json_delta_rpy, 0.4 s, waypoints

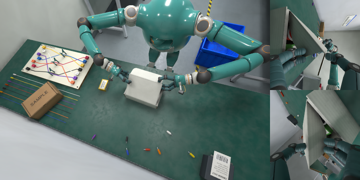R 510 -91 122, 11 88 -47, -67 -28 -69, 42, tips 0 -30 130, 12 29 130, -12 29 130. L 490 83 143, 32 -90 -29, 1 -30 95, 46, tips 0 34 130, 12 -30 131, -12 -29 130. Base. Camera 814 133 824, -33 -24 -91, -35 93 -12

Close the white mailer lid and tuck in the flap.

{"right": {"position": {"x": 2.1, "y": -11.6, "z": -4.2}, "rotation": {"roll": -8.4, "pitch": -5.9, "yaw": 20.4}, "grip": 0.44, "thumb": {"thumb_x": 0.0, "thumb_y": -6.8, "thumb_z": 4.1}, "index": {"index_x": 0.0, "index_y": 7.3, "index_z": 5.0}, "middle": {"middle_x": 0.0, "middle_y": 9.4, "middle_z": 5.9}}, "left": {"position": {"x": -11.7, "y": 27.3, "z": 13.1}, "rotation": {"roll": 3.8, "pitch": 0.5, "yaw": -2.7}, "grip": 0.40, "thumb": {"thumb_x": 0.0, "thumb_y": 0.4, "thumb_z": 1.0}, "index": {"index_x": 0.0, "index_y": -3.7, "index_z": 2.2}, "middle": {"middle_x": 0.0, "middle_y": -4.6, "middle_z": 2.6}}, "base": {"forward": -0.1, "left": 0.0, "turn_left": 0.0}}
